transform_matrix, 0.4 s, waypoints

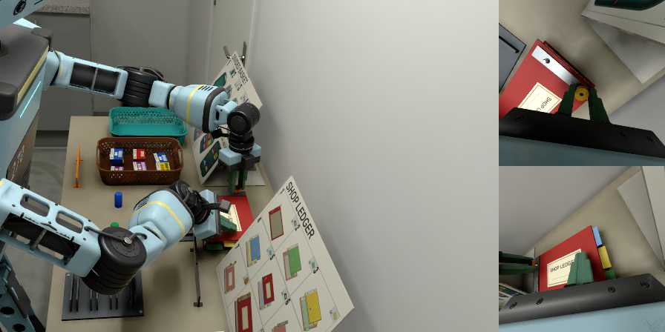R 555 101 51, 68 39 -62, 8 -88 -46, 0. L 577 286 58, 1 -1 -100, 81 59 0, 25. Base. Camera 417 -1147 965, 11 86 -50, 99 -7 11
right matrix: 0.729 0.076 0.680 0.555 -0.267 -0.884 0.385 0.101 0.630 -0.462 -0.624 0.051; gripper: 0.000
left matrix: -0.589 0.808 0.006 0.577 0.808 0.589 -0.008 0.286 -0.010 0.000 -1.000 0.058; gripper: 0.025
base: 0.000 0.000 0.000

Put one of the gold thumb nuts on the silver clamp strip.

right matrix: 0.735 0.082 0.673 0.555 -0.260 -0.883 0.392 0.101 0.626 -0.463 -0.628 0.051
left matrix: 0.247 0.969 0.008 0.577 0.969 -0.247 -0.008 0.286 -0.006 0.010 -1.000 0.055; gripper: 0.000
